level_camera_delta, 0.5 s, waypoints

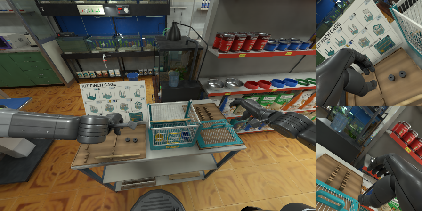R 418 419 399, -5 88 46, -11 -47 88, 60, tips 15 9 124, 21 84 126, 4 84 126, -12 84 122, -28 87 109. L -186 434 293, -4 100 8, 12 9 -99, 19, tips 15 -30 124, 24 -63 125, 6 -64 125, -10 -41 66, -22 -39 59. Base. Head -5 43. Camera 628, 0 68 73, 100 0 0

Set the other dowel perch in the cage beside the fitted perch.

R500500500500500500499t500500500i500500500m500500500r500500500l500500500 L455632442474500502501t500500500i500500500m500501500r500500500l500500500 E500499
